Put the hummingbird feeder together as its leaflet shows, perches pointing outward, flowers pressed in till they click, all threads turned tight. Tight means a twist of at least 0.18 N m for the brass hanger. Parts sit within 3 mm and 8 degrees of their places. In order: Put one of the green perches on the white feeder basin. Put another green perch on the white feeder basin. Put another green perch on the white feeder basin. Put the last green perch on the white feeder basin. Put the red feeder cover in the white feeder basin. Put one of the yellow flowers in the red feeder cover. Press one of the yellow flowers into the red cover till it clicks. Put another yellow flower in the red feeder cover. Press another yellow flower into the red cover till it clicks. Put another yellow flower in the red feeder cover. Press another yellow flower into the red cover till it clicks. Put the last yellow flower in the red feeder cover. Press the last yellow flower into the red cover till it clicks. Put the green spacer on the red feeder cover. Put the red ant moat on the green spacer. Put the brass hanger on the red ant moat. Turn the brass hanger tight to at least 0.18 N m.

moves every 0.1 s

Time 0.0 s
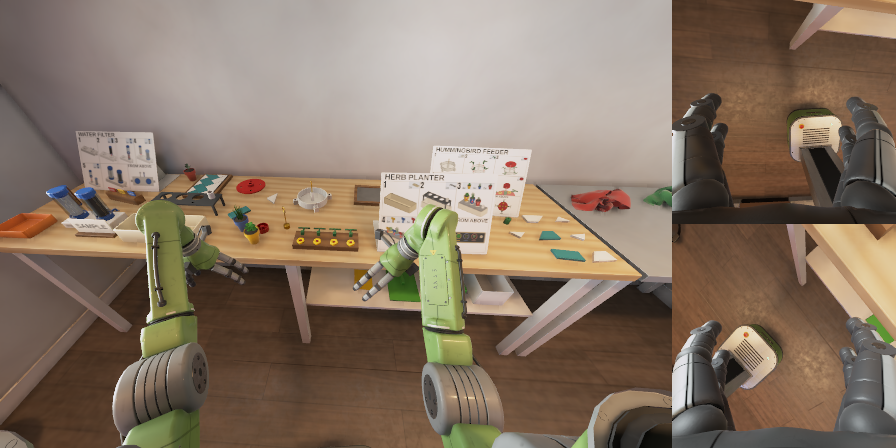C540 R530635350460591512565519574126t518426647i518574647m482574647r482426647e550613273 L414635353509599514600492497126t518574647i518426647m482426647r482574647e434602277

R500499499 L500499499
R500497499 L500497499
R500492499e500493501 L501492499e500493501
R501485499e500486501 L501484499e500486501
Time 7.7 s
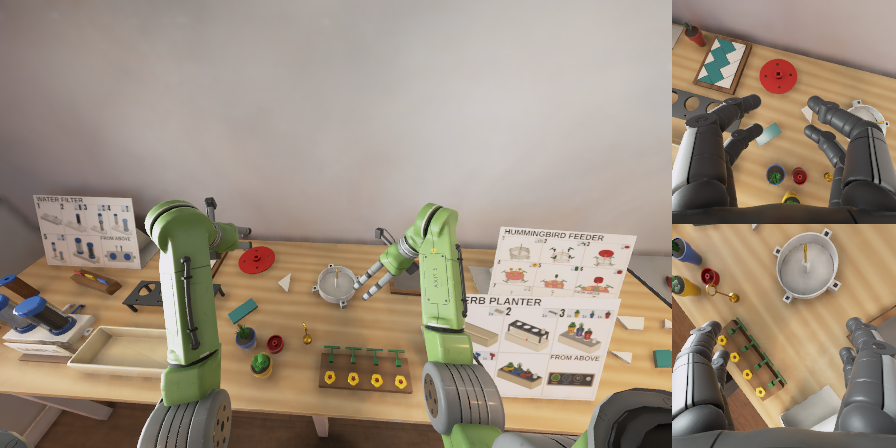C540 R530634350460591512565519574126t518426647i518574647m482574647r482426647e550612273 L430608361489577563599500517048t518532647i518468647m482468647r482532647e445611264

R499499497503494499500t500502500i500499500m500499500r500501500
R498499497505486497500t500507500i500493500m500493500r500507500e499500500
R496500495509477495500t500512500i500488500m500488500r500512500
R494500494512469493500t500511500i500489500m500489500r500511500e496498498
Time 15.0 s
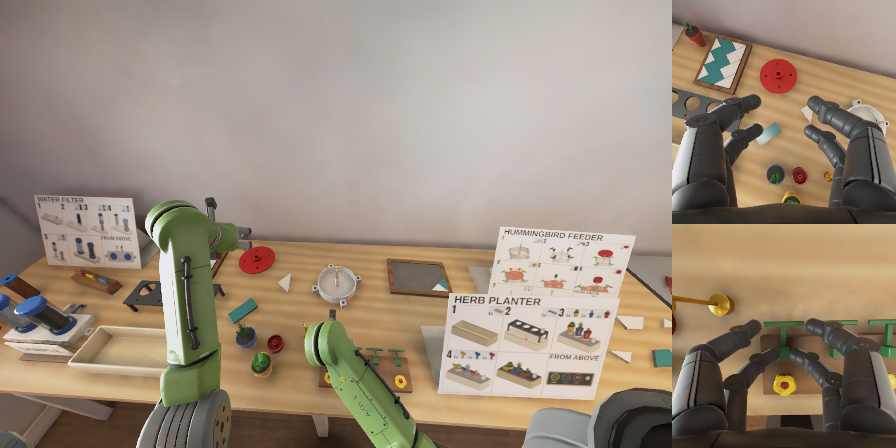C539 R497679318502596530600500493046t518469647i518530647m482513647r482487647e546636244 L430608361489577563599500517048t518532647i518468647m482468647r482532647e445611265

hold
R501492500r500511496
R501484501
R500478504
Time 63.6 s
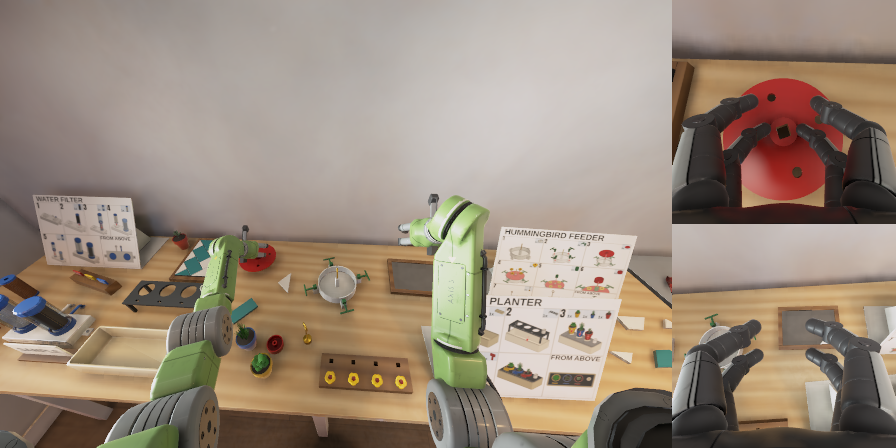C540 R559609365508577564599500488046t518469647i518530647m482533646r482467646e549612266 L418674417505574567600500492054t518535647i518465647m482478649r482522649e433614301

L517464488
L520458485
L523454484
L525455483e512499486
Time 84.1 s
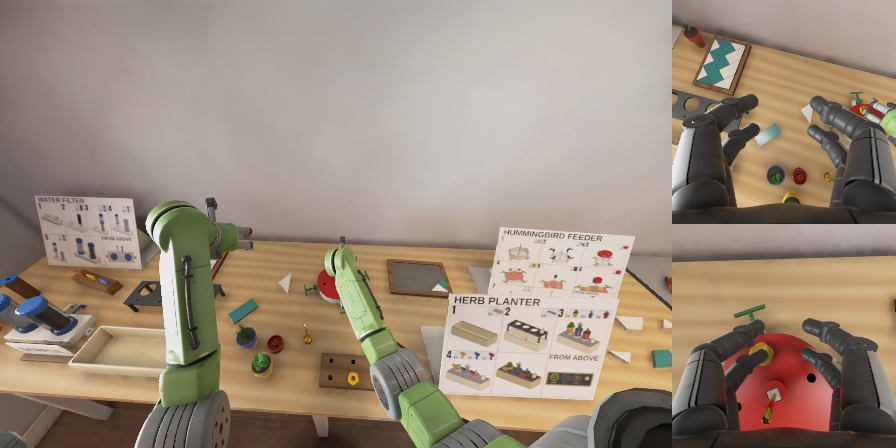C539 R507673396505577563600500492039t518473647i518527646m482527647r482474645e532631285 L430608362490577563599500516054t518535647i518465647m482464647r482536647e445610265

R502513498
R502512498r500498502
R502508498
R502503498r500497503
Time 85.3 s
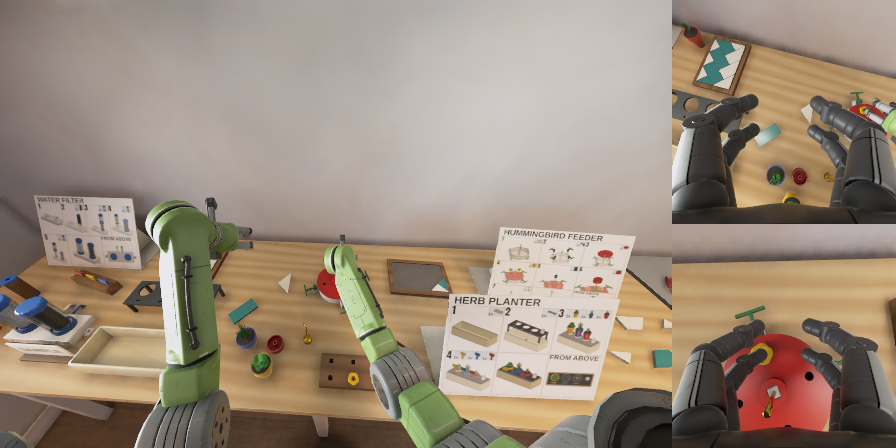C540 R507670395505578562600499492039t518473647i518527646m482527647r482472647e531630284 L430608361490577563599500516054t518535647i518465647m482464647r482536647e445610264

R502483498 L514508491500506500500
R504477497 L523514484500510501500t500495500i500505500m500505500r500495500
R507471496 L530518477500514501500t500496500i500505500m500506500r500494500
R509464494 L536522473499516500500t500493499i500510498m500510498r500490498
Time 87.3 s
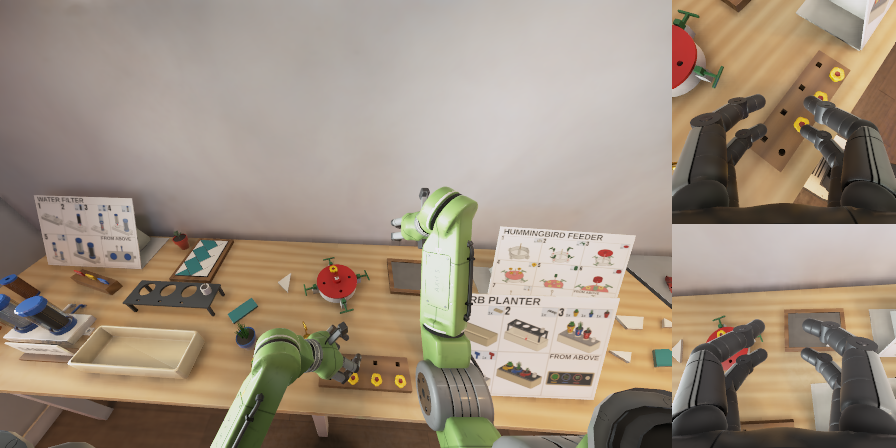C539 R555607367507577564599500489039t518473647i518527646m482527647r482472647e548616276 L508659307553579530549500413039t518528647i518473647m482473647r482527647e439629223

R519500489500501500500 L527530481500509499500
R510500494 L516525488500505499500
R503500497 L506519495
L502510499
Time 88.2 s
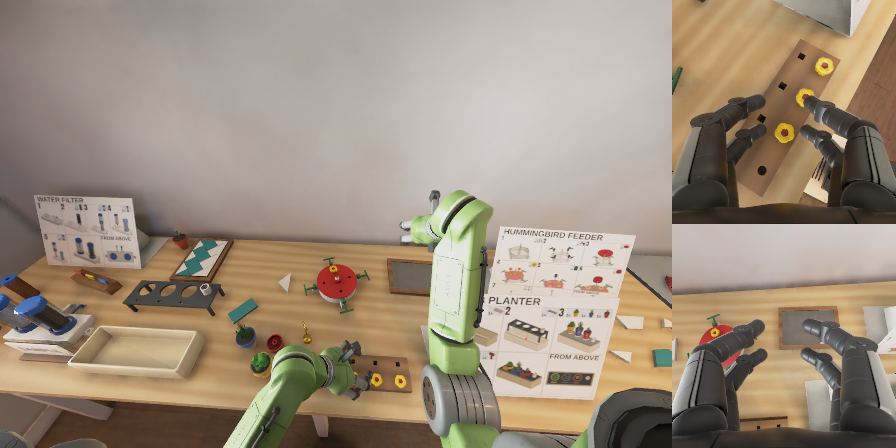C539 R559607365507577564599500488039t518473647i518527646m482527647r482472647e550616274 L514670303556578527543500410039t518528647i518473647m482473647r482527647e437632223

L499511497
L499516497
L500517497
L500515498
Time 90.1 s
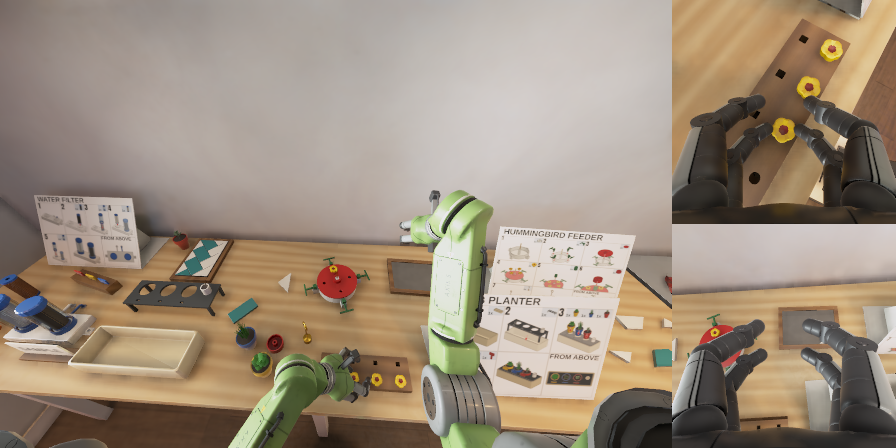C539 R559607365507577564599500488039t518473647i518527646m482527647r482472647e550616274 L514679302556579527543500410039t518528647i518473647m482480649r482520649e436634222

L499484501
L498476506
L496471512
L493469523
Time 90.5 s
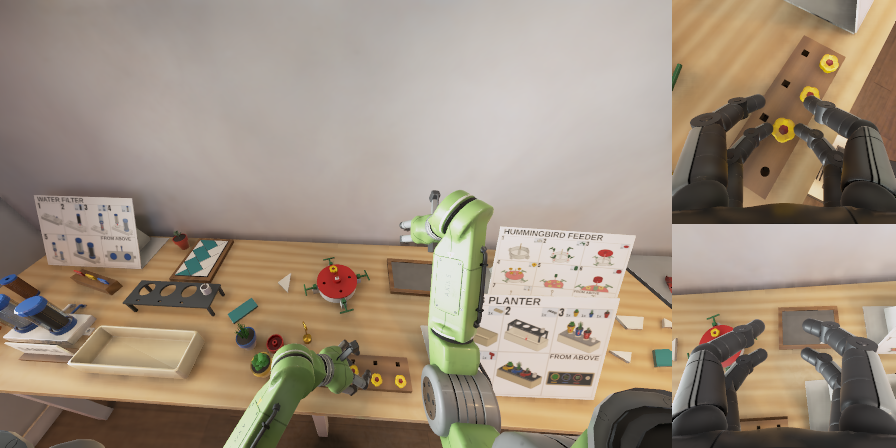C539 R559607365507577564599500488039t518473647i518527646m482527647r482472647e550616274 L513669305556578527543500410039t518528647i518473647m482480649r482520649e438632224

L490471534
L487479544
L485488549
L483494551
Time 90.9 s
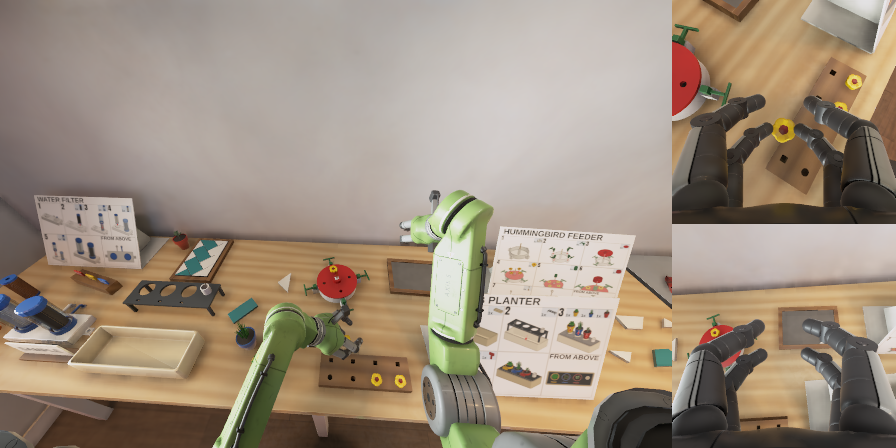C539 R559607365507577564599500488039t518473647i518527646m482527647r482472647e550616274 L508660323556578526543499410039t518528647i518473647m482480649r482520649e447632237

L483497551
L483499550
L484500550
L484500551
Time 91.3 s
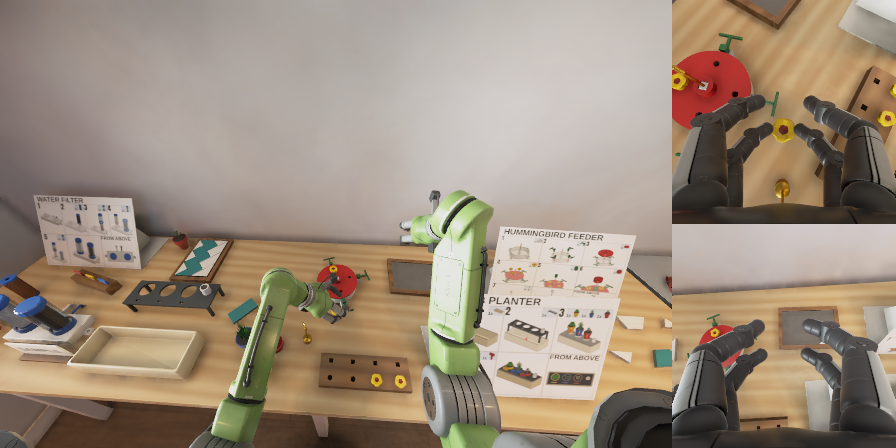C539 R559607365507577564599500488039t518473647i518527646m482527647r482472647e550616273 L502660346556579526543499410039t518528647i518473647m482480649r482520649e452630256

L484499550
Re500499501 L483500550e500493546
L484502550
L486509544
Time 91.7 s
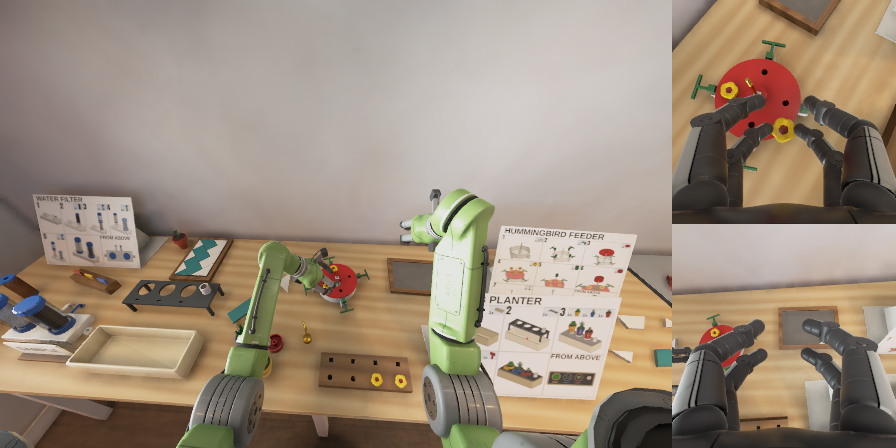C540 R559606365507577564599500488039t518473647i518527646m482527647r482472647e550615273 L495659368556579525542499409039t518528647i518473647m482480649r482520649e452625277

L489515536
L493519521
L497517507
L500511499
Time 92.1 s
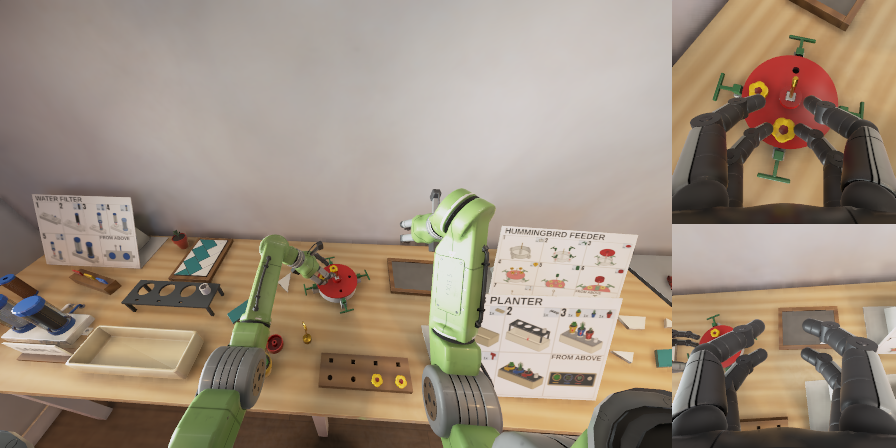C540 R559606365507577564599500488039t518473647i518527646m482527647r482472647e550615272 L492667379556579526543499410039t518528647i518473647m482480649r482520649e451623285

hold
hold
hold
hold
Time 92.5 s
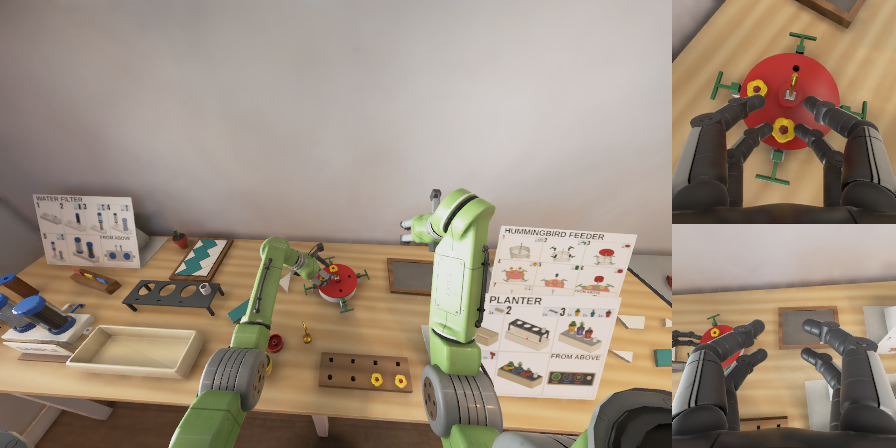C539 R559606365507577564599500488039t518473647i518527646m482527647r482472647e550615273 L492667379556579527543500410039t518528647i518473647m482480649r482520649e452623286

hold
L500501499501500500500
L500503499
L500504499
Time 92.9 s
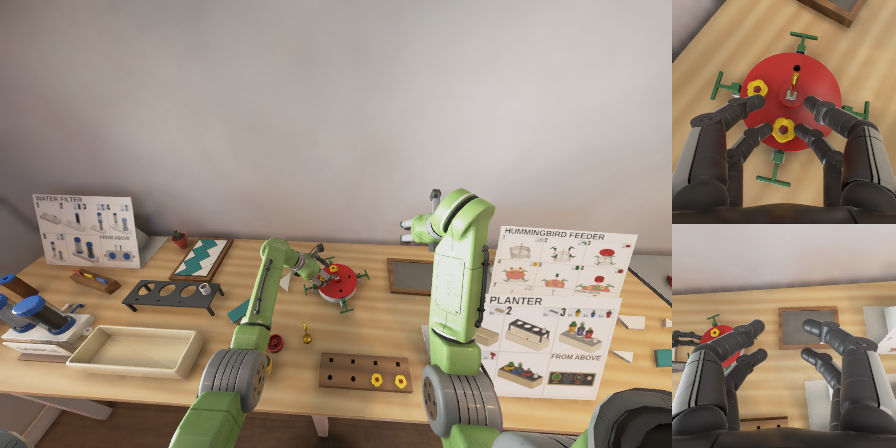C540 R559606365507577564599500488039t518473647i518527646m482527647r482472647e550615273 L492668379556578527543501410039t518528647i518473647m482480649r482520649e452624285

L500504499
L500505499
L500505499
L500504499
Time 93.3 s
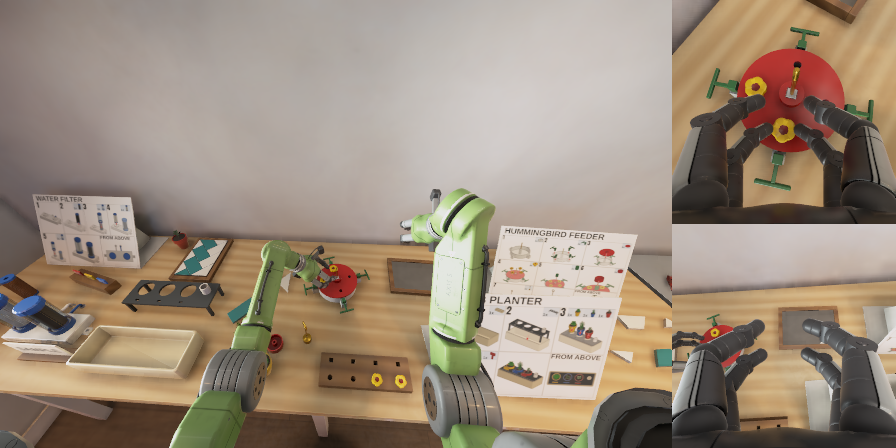C540 R559606365507577564599500488039t518473647i518527646m482527647r482472647e550615273 L492671379556578527543500410039t518528647i518473647m482480649r482520649e452624285

L499504499
L499504499
L500504499
L500503499
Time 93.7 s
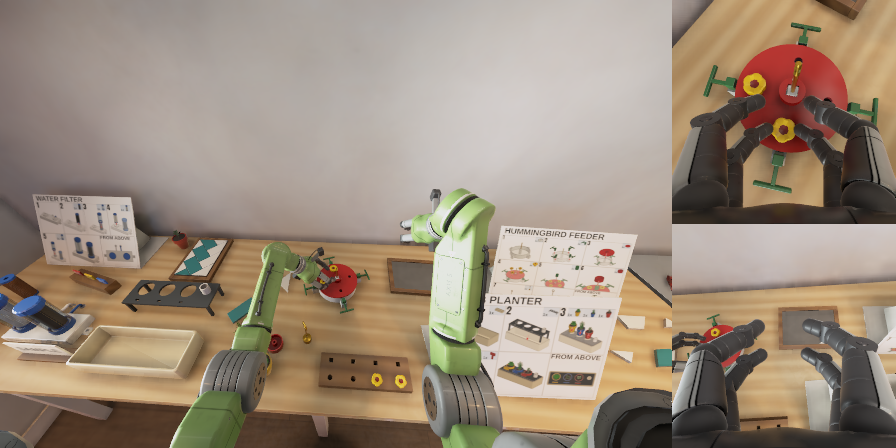C540 R559606365507577564599500488039t518473647i518527646m482527647r482472647e550615273 L492673379556578527543500410039t518528647i518473647m482480649r482520649e452625285

hold
hold
hold
Lm500490500r500510500
Lr500509500
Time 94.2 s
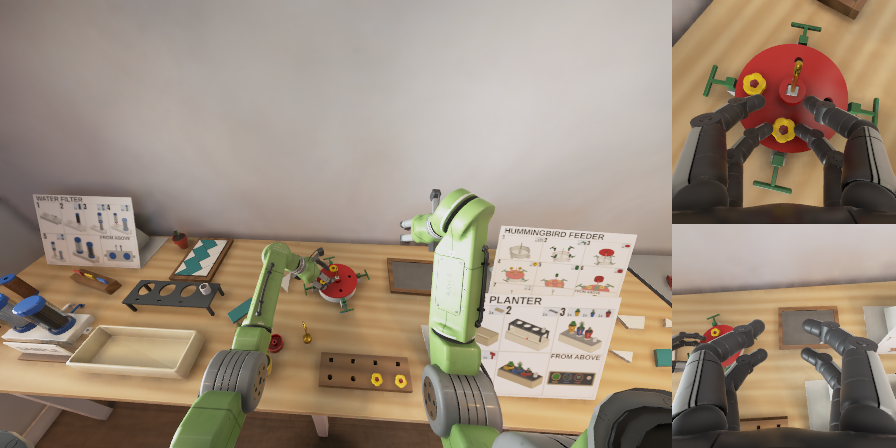C539 R559606365507577564599500488039t518473647i518527646m482527647r482472647e550615273 L492673380556578527543501410039t518528647i518473647m482479649r482521649e452625285

Lm500490500r500509500
Lm500488500r500511500
Lr500512500
Lm500494501r500511501
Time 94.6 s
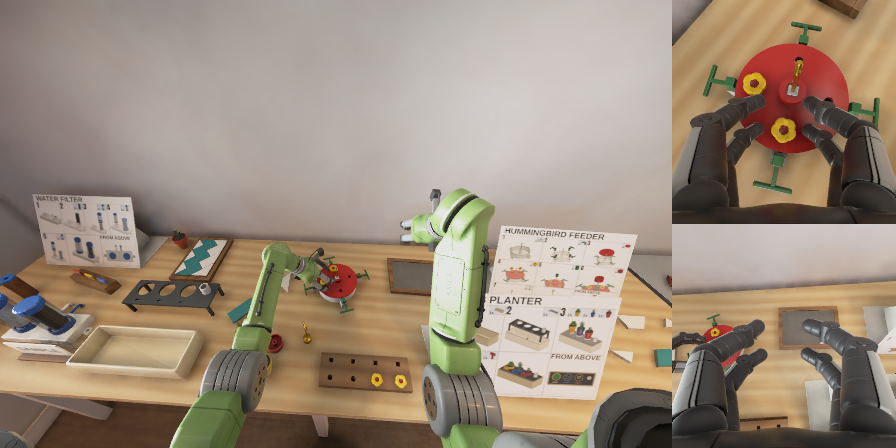C540 R559606365507577564599500488039t518473647i518527646m482527647r482472647e550615273 L492673379556578527543501410039t518528647i518473647m482467649r482532649e452625285

Lm500507501r500496501
Lm500509501r500491501
Lm500511500
Lm500512499r500489500
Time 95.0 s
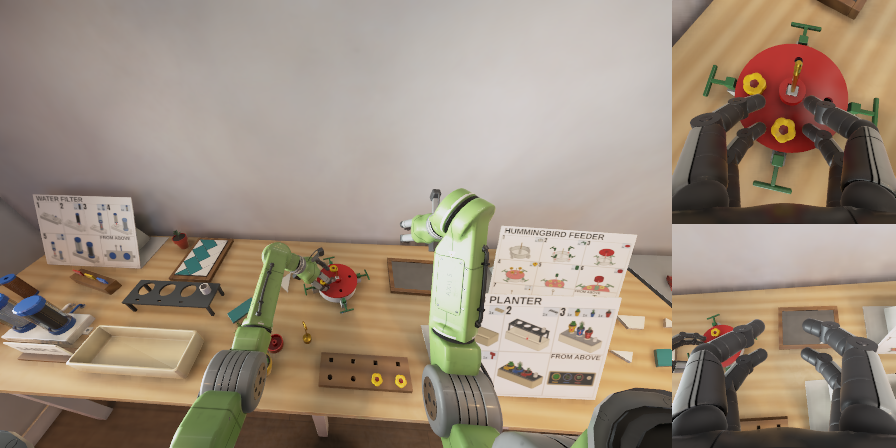C539 R559606365507577564599500488039t518473647i518527646m482527647r482472647e550615273 L492673379556578527543501410039t518528647i518473647m482472650r482529650e452625285

Lm500512498r500489499
Lm500507498
Lm500497500r500496498
Lm500491500r500503498
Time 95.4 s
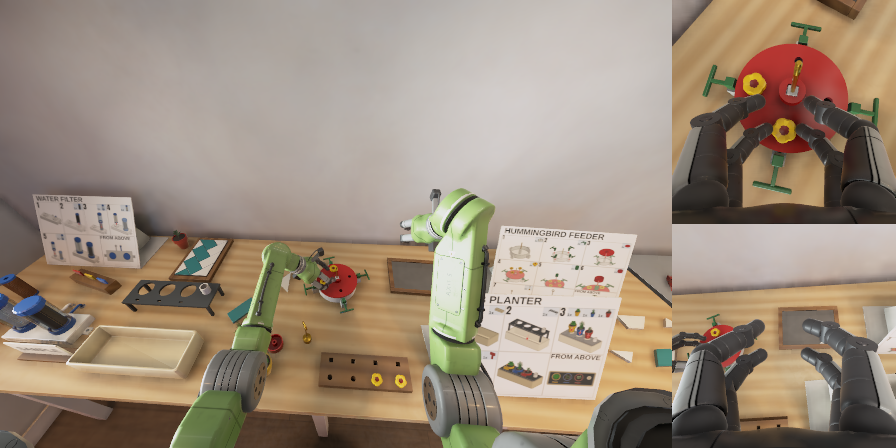C540 R559606365507577564599500488039t518473647i518527646m482527647r482472647e550615273 L492673379556578527543500410039t518528647i518473647m482479649r482522649e452625285

L500499498m500493500r500505499
L501493496m500499500r500502501
L502488494m500504500r500499502
L505492488t500504500i500496500m500499499r500503500
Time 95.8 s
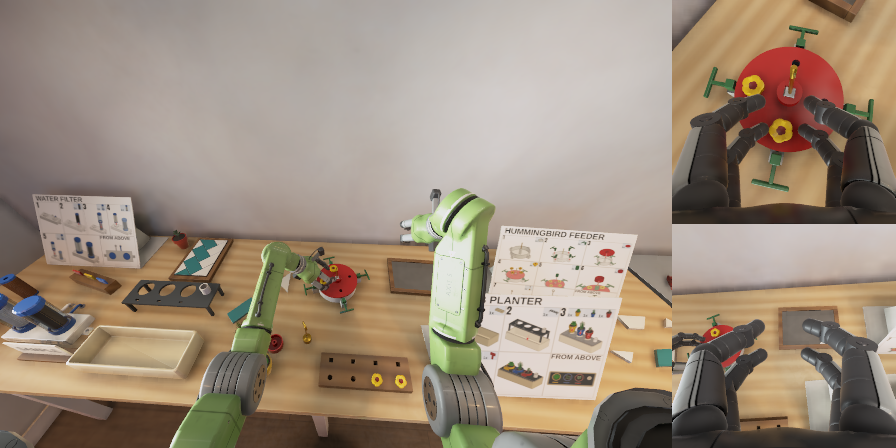C540 R559606365507577564599500488039t518473647i518527646m482527647r482472647e550615273 L493671378556578527543501410039t518528647i518473647m482476649r482525649e452625284

L507500485t500503500i500497500m500495498r500505498
L505506489t500501500i500499500m500495498r500504498
L502510495t500497500i500502500m500497499
L500513498m500499499
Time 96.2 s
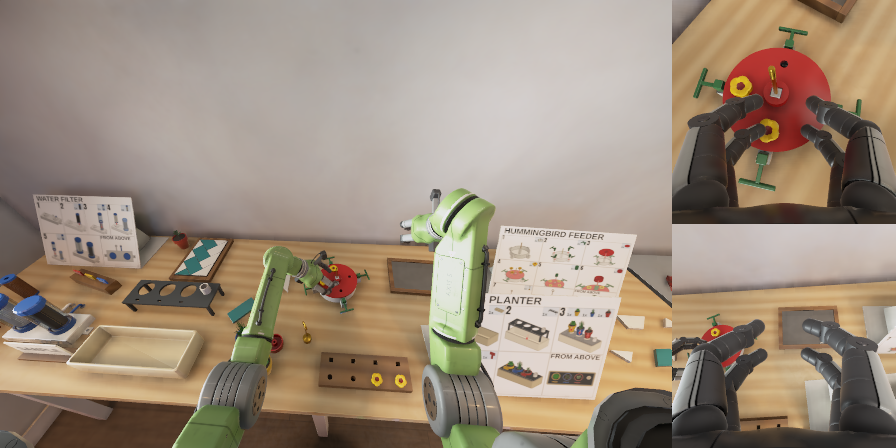C539 R559606365507577564599500488039t518473647i518527646m482527647r482472647e550615274 L495671375556578528543502410043t518529647i518471647m482471646r482528647e452627281

L499515498
L499514497m500500501
L499512496m500499502
L499507496m500499503
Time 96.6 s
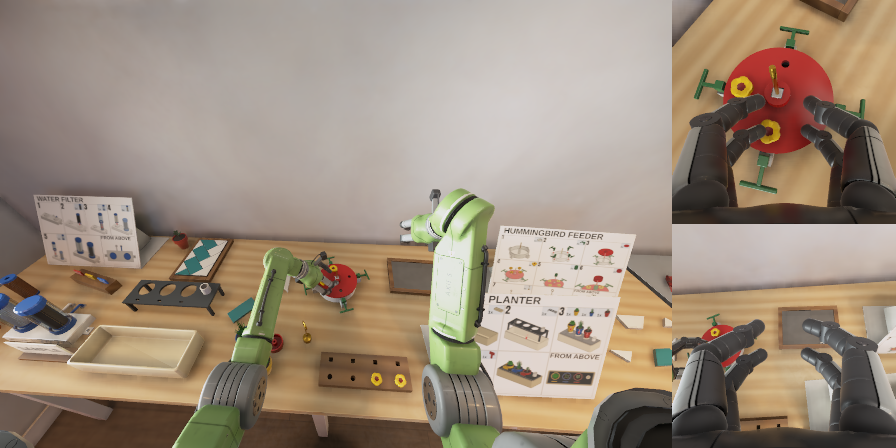C539 R559606365507577564599500488039t518473647i518527646m482527647r482472647e550615274 L495672376556578529543503410039t518527647i518472647m482472645r482528647e452627281

L499501496497500500500
L499497497m500499503
L500494498
L500494498m500500501
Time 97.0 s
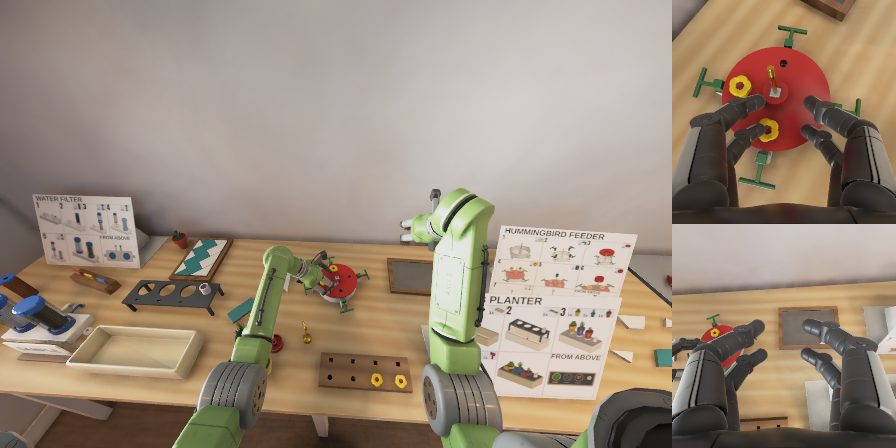C540 R559606365507577563599500488039t518473647i518527646m482527647r482472647e550615273 L495670374555579528543501410039t518527647i518472647m482470648r482528647e452626280

Lm500501499
Lm500502499
Lm500502499
R499501498 L499498500m500501499r500499499
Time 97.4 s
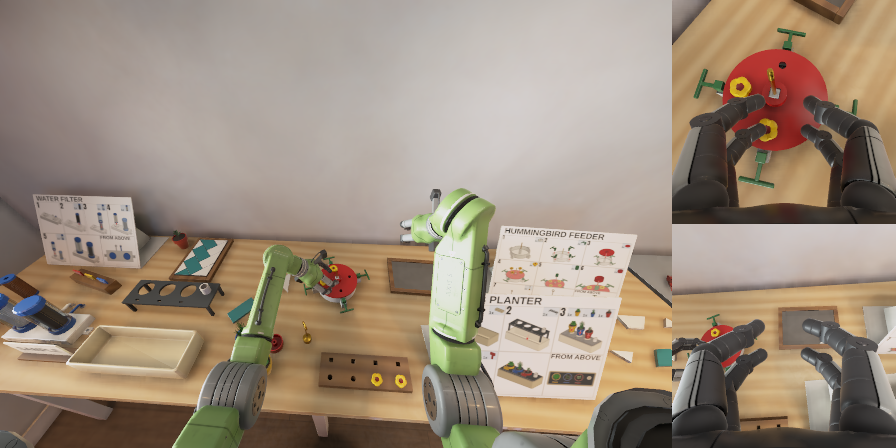C539 R559606365507577564599500488039t518473647i518527646m482527647r482472647e550615273 L495669374556578527543501410039t518527647i518472647m482472647r482528647e452626280

R497505494 L499492500
R494510488 L498485499
R491517478 L491477496500499500500
R487523470499499500500 L483470494500496500500
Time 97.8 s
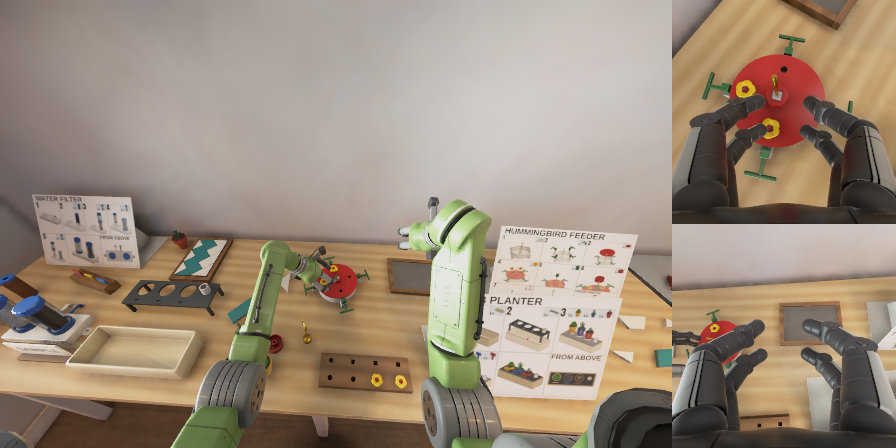C540 R556611360507577564599500488039t518473647i518527646m482527647r482472647e549619267 L493664373555579528544501410039t518527647i518472647m482473647r482527646e452624279

R484528465 L474466492500489500500
R483531463 L466466490500483500500
R483532462499499500500 L463467490500479500500
R483533463 L462467490500477499500
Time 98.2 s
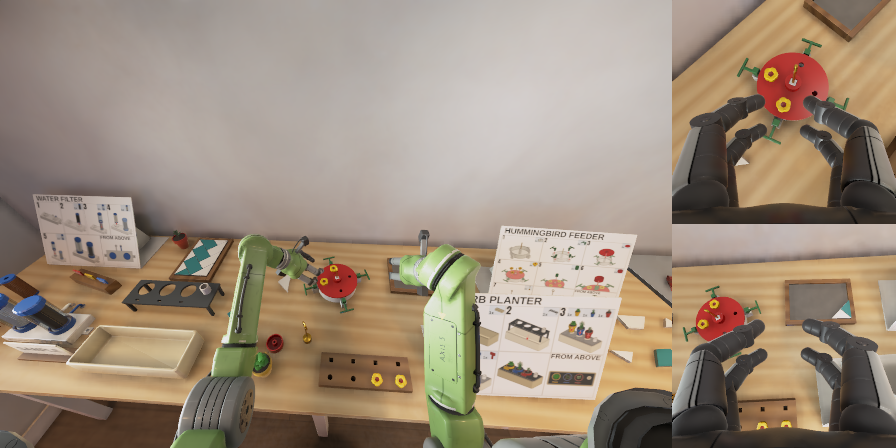C539 R549624345507577563599500490039t518473647i518527646m482527647r482472647e547628249 L480649371548578540563501422039t518527647i518472647m482473647r482527646e449623272

R483533464499499500500 L462467490500476500500
R483532463 L463467491500476500500
R483532463499499500500 L463467491501476500500
R483533463 L462467490501476500500
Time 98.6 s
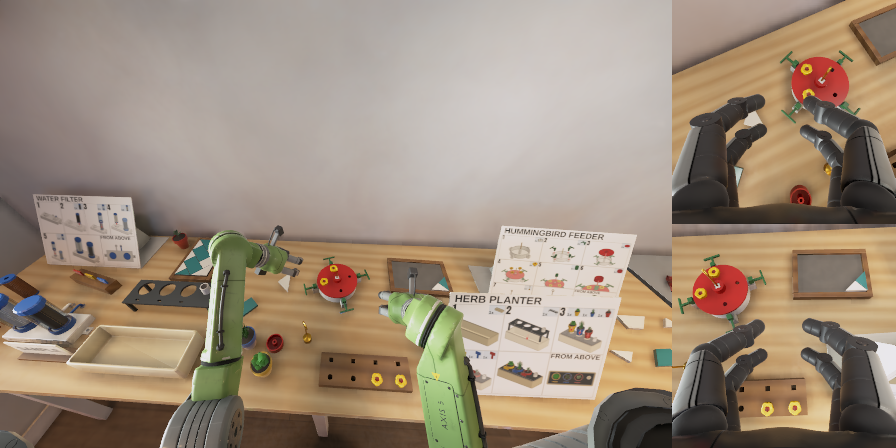C539 R542638330506578563600500491039t518473647i518527646m482527647r482472647e550634228 L463635368532577555586501449039t518527647i518472647m482472647r482527646e447621265

R483533463499499500500 L462467490500475500500
R484532463 L463467491500475500500
R484533463 L462467491500476500500
R484534464499499500500 L463467491500476500500
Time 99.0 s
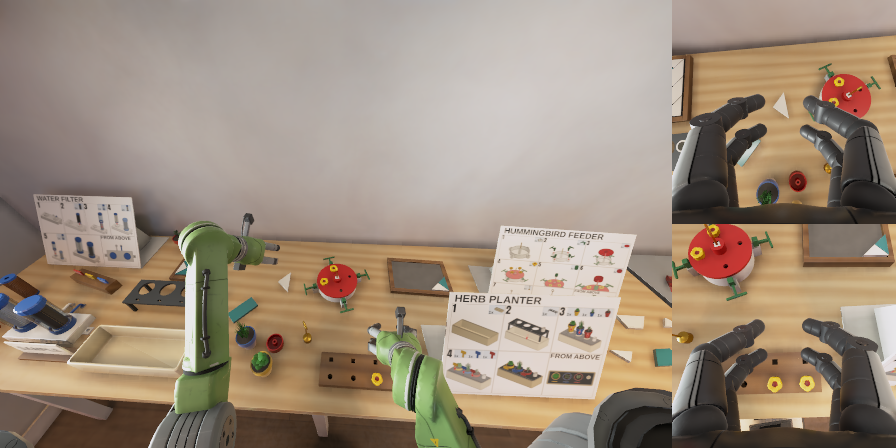C539 R534652314506578562600499491039t518473647i518527646m482527647r482472647e564633212 L446621365511577563599500483039t518527647i518472647m482472647r482527646e446616262

R486533469 L465470492500477500500
R489532476 L469473493500479501500
R493527485499500501500 L476479495500485501500
R497519493 L484487497500490500500
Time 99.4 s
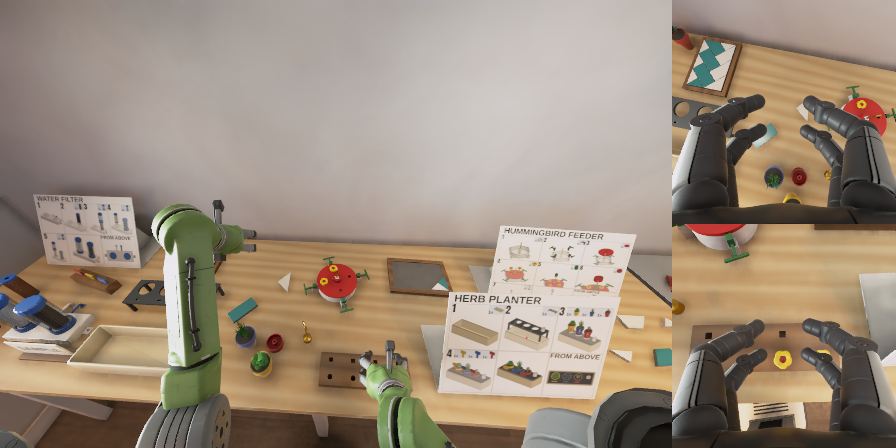C539 R529666304505578562600499492039t518473647i518527646m482527647r482472647e579631211 L432610362492577564599500512039t518527647i518472647m482472647r482527646e445610264

R499510497 L492493498
L497497498
hold
hold
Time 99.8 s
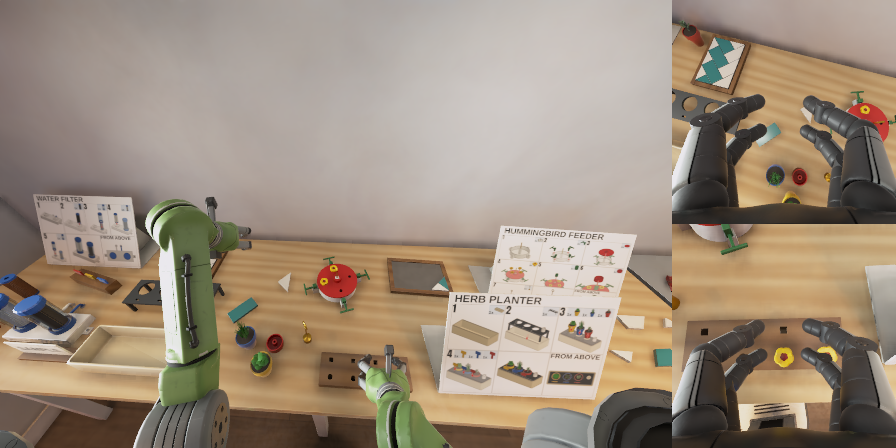C539 R529668303505579561600500492039t518473647i518527646m482527647r482472647e580631211 L430608362490577563599500516039t518527647i518472647m482472647r482527646e445610264

R500505499e501494499
R499511499e502497499 Le500497498
R499515498e502503499 Le500497499
R500517498
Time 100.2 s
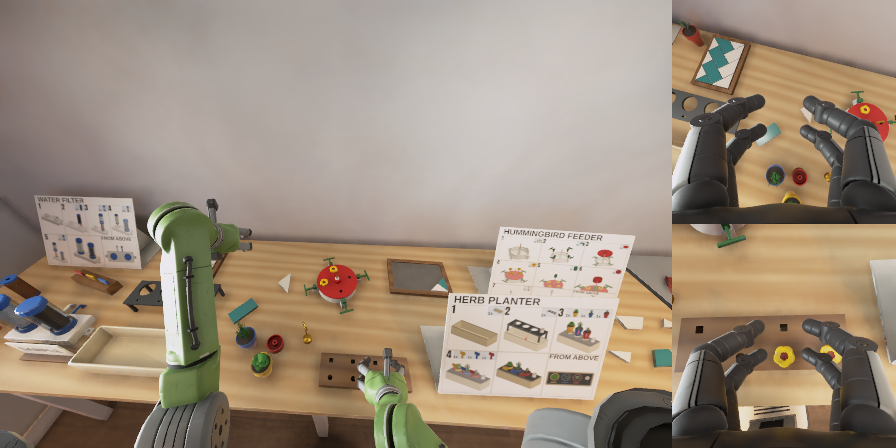C539 R529674303505579561600500492039t518473647i518527646m482527647r482472647e580632211 L430609362490577563599500516039t518527647i518472647m482472647r482527646e445610264

R500515498
R499512498
R499506499
R500502499
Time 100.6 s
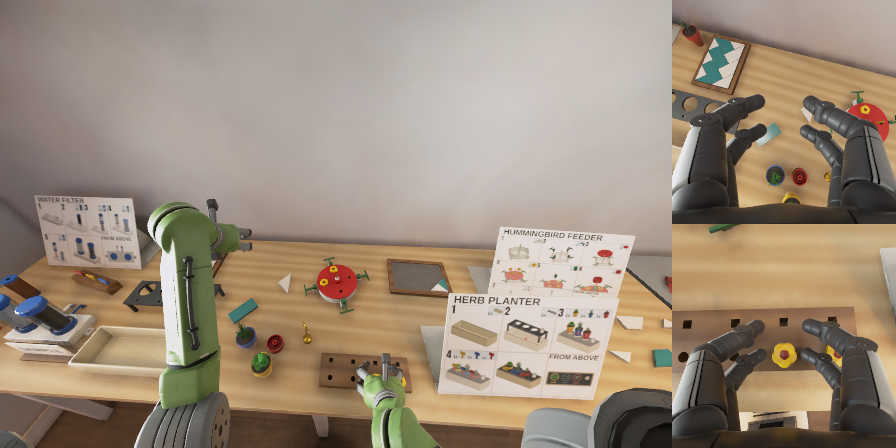C539 R528679303505579561600500492039t518473647i518527646m482527647r482472647e581632211 L430609362490577563599500516039t518527647i518472647m482472647r482527646e445610264

hold
hold
Rm500491500r500508500
hold
Rm500491500r500509500
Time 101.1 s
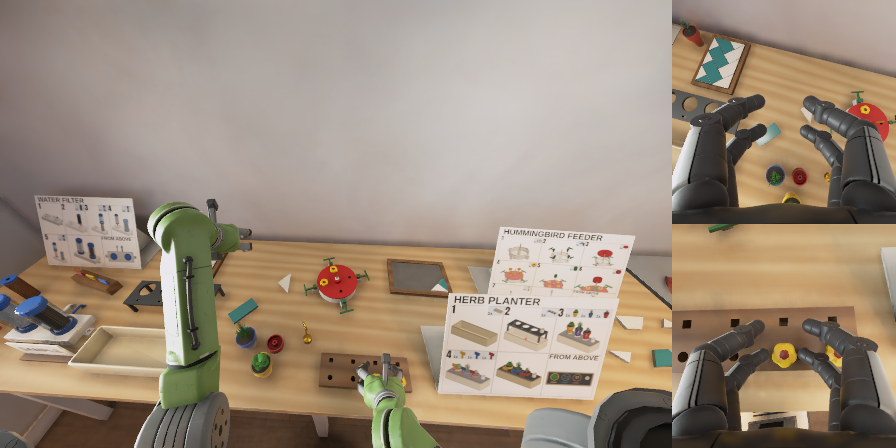C539 R529679303505579561600500492039t518473647i518527646m482522647r482477647e581632211 L430609362490577563599500516039t518527647i518472647m482472647r482527646e445610264

Rm500491500r500509500
Rm500490499r500509500
Rm500490499r500509500
Rm500489497r500511498
Rm500489497
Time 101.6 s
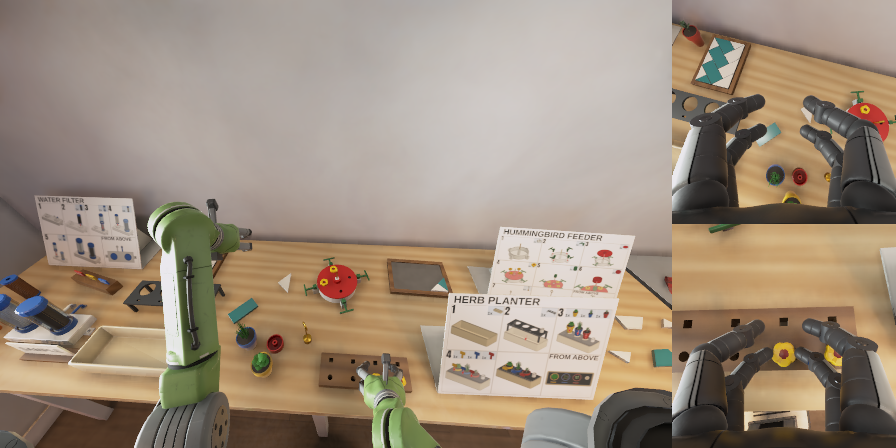C539 R528679303505579561600500492039t518473647i518527646m482520649r482479649e581632211 L430609362490577563599500516039t518527647i518472647m482472647r482527646e445610264

hold
hold
R500493500
R500485501
R498479505
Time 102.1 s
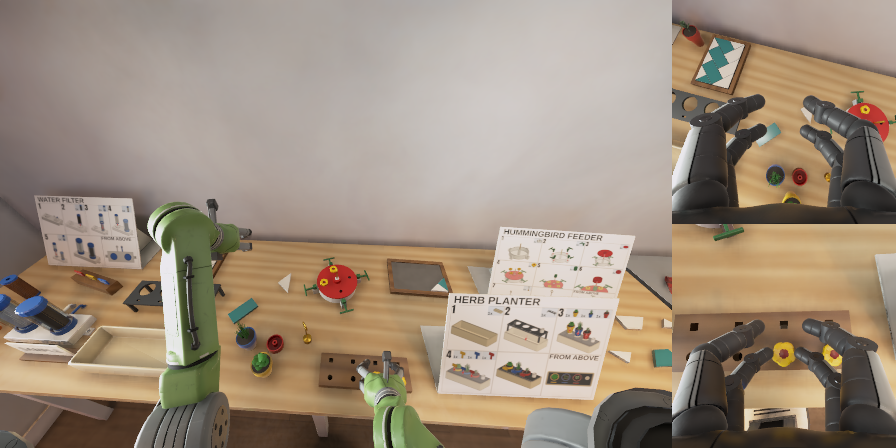C539 R528675303505579561600500492039t518473647i518527646m482519649r482479649e580632211 L430609362490577563599500516039t518527647i518472647m482472647r482527646e445610264

R496474511
R492470520500499500500
R489470529500497500500
R486478538500495500500
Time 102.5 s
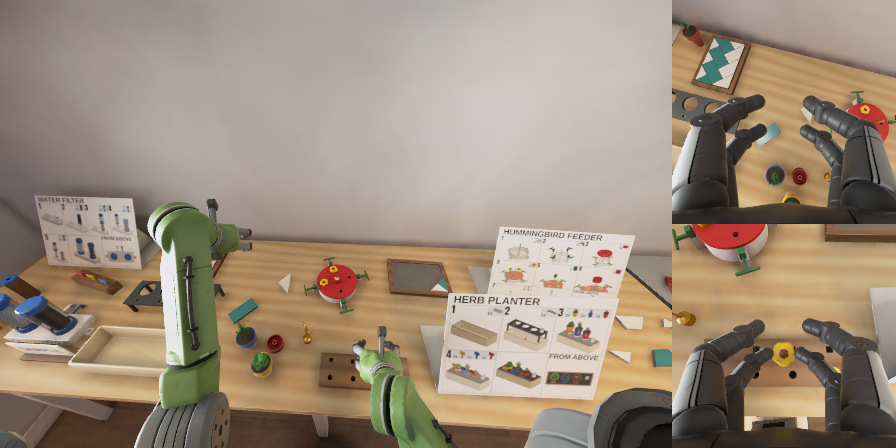C539 R525663314503579561600500495039t518473647i518527646m482519649r482479649e570636215 L430609362490577563599500516039t518527647i518472647m482472647r482527646e445610264

R484486544500494500500
R483493547500493500500
R483497547501492500500
R483499547501491500500
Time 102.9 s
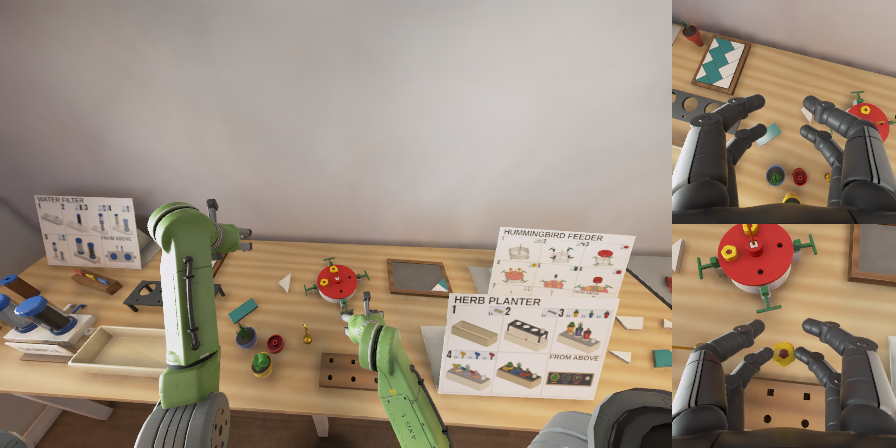C539 R518660334496579561600500506039t518473647i518527646m482519649r482479649e554641231 L430609362490577563599500516039t518527647i518472647m482472647r482527646e445610264

R483499547501491500500
R484499546501492500500
R483500546500492500500
R483501546500492501500
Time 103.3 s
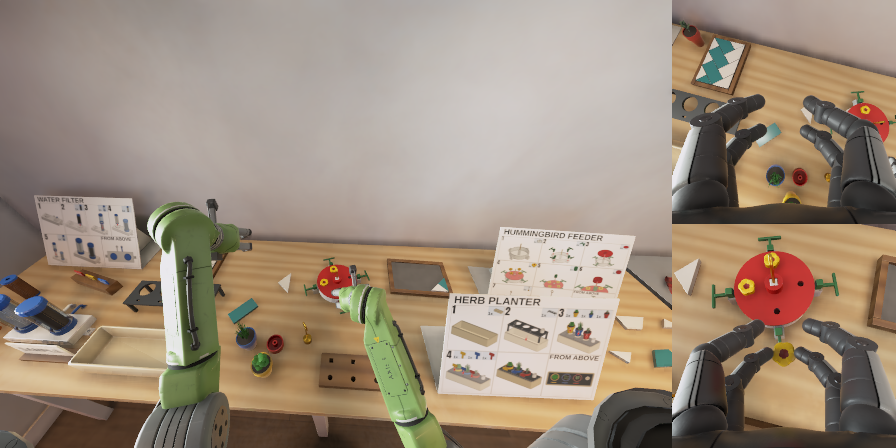C539 R511660355489579560598499519039t518473647i518527646m482519649r482479649e545642249 L430609362490577563599500516039t518527647i518472647m482472647r482527646e445610263

R483503545501492501500
R485510539501493501500
R489517531501496500500
R493518517501498500500
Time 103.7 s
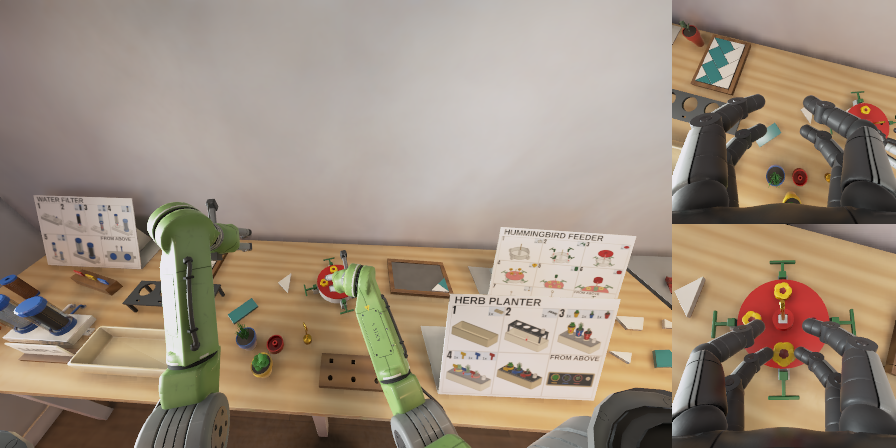C540 R505665371484579559596499527039t518473647i518527646m482519649r482479649e540640264 L430609361490577563599500516039t518527647i518472647m482472647r482527646e445610263

R497516504
R499510498
hold
hold
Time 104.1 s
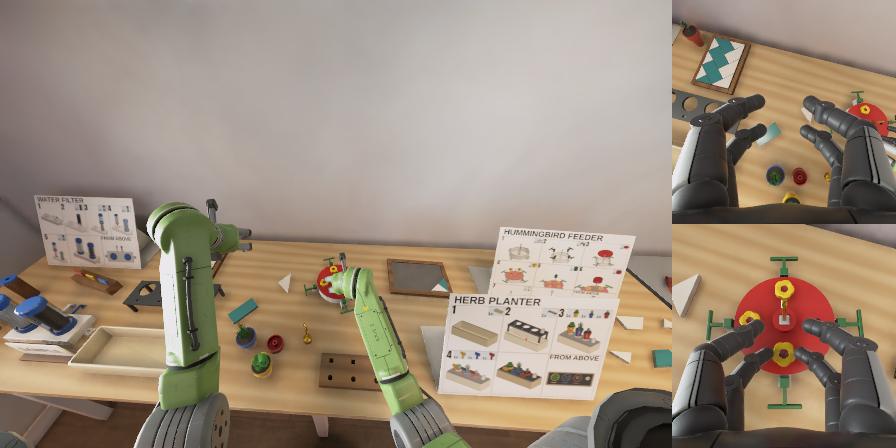C539 R505669372484579559596499527039t518473647i518527646m482519649r482479649e540641265 L430609362490577563599500516039t518527647i518472647m482472647r482527646e445610263

hold
hold
R501502499
R502503498500500501500
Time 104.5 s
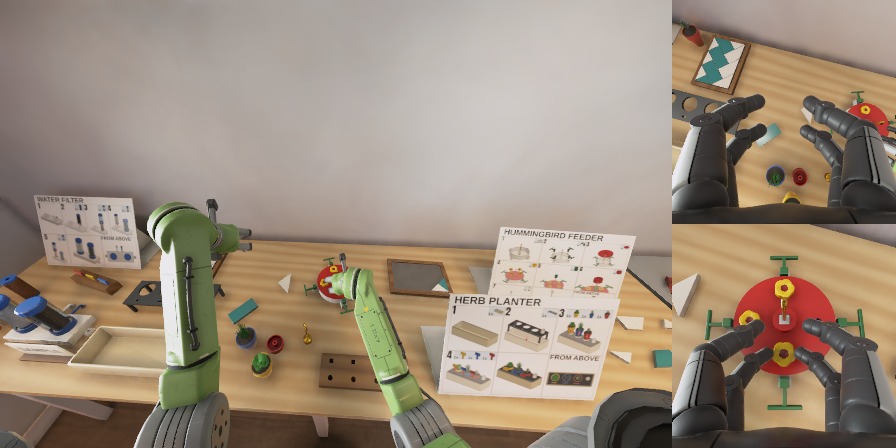C540 R505670372484579559596500527039t518473647i518527646m482519649r482479649e540641264 L430609362490577563599500516039t518527647i518472647m482472647r482527646e445610263

R502504497
R501504498
R500504499
R500504499
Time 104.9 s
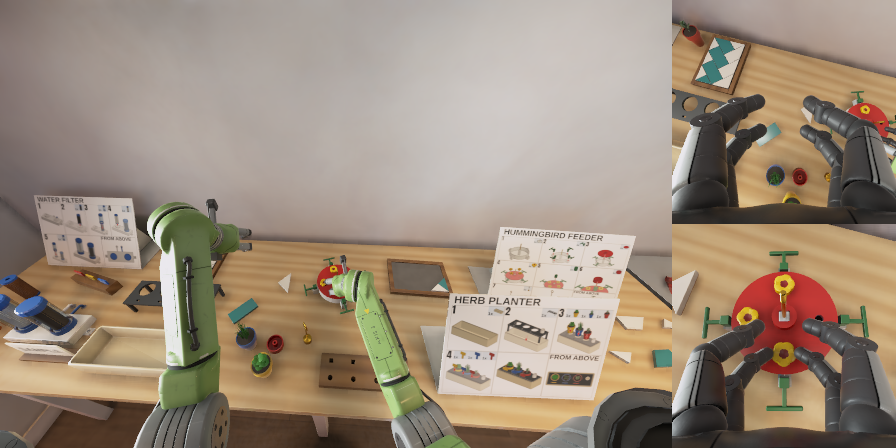C539 R505671372483579559596500527039t518473647i518527646m482519649r482479649e540641264 L430609362490577563599500516039t518527647i518472647m482472647r482527646e445610263

R500505499
R501505499
R501504499
R500504499
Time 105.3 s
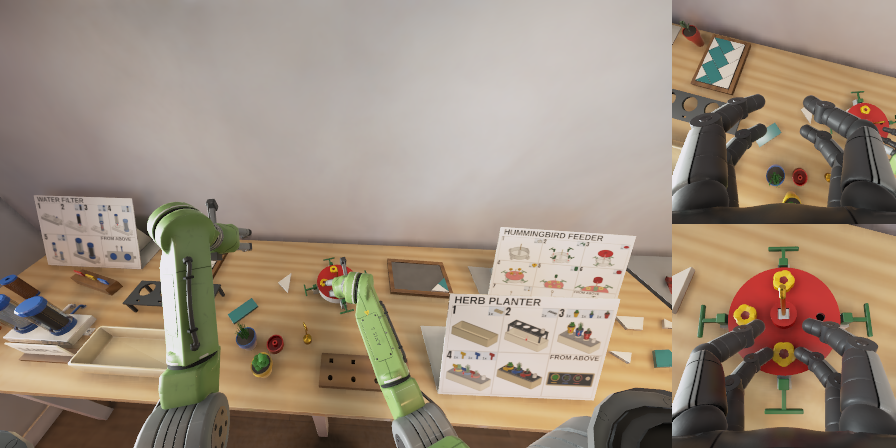C539 R505674372483579559596500527039t518473647i518527646m482519649r482479649e540642263 L430609362490577563599500516039t518527647i518472647m482472647r482527646e445610263

R500502499
hold
hold
Rm500510500r500491500
Rr500490500
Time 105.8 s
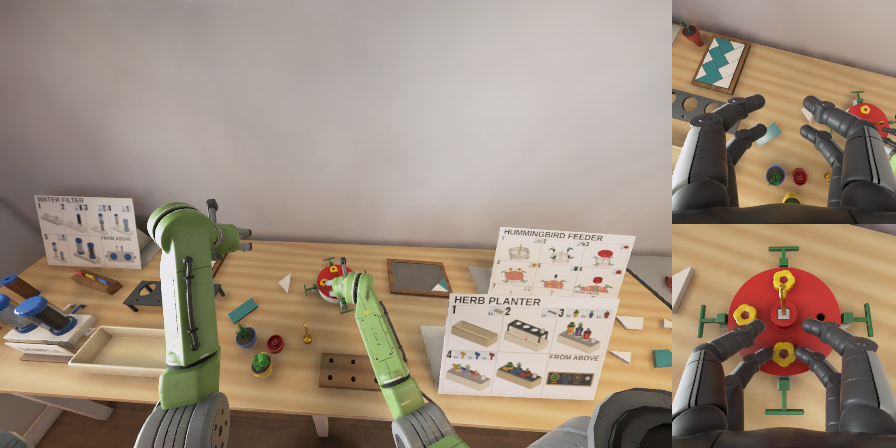C539 R505674372483579559596500527039t518473647i518527646m482522649r482477649e540642263 L430609362490577563599500516039t518527647i518472647m482472647r482527646e445610263

Rr500490500
Rm500508500r500489500
Rm500502500r500491500
Rm500499500r500494500
